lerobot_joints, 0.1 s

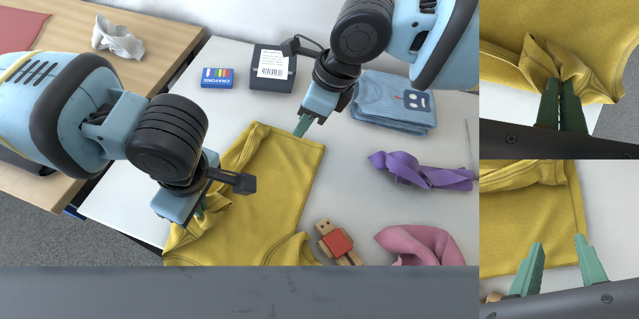R joints 127 37 -101 104 94 -73 1, 515 -131 874, 5 14 -99, 91 -42 -2, 35. L joints 119 27 -98 129 84 -84 -13, 347 74 840, -1 0 -100, -91 43 1, 4. Torso joints 364. Base. Head 0 58. Camera 198 0 1250, 52 0 -85, 0 -100 0
{"right_j1.pos": 126.7, "right_j2.pos": 36.6, "right_j3.pos": -101.1, "right_j4.pos": 103.6, "right_j5.pos": 94.3, "right_j6.pos": -73.1, "right_j7.pos": 1.1, "right_grip.pos": 32, "left_j1.pos": 119.3, "left_j2.pos": 27.4, "left_j3.pos": -98.4, "left_j4.pos": 128.7, "left_j5.pos": 84.2, "left_j6.pos": -83.6, "left_j7.pos": -13.5, "left_grip.pos": 4, "t1.pos": 363.9, "forward.pos": 0.0, "left.pos": 0.0, "turn_left.pos": 0.0, "pan.pos": -0.1, "tilt.pos": 58.4}

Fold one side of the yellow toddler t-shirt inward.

{"right_j1.pos": 126.7, "right_j2.pos": 36.6, "right_j3.pos": -101.1, "right_j4.pos": 103.6, "right_j5.pos": 94.3, "right_j6.pos": -73.1, "right_j7.pos": 1.1, "right_grip.pos": 32, "left_j1.pos": 118.7, "left_j2.pos": 27.0, "left_j3.pos": -98.5, "left_j4.pos": 128.6, "left_j5.pos": 83.5, "left_j6.pos": -83.1, "left_j7.pos": -13.1, "left_grip.pos": 6, "t1.pos": 363.9, "forward.pos": -0.1, "left.pos": 0.2, "turn_left.pos": 0.0, "pan.pos": -0.1, "tilt.pos": 58.4}
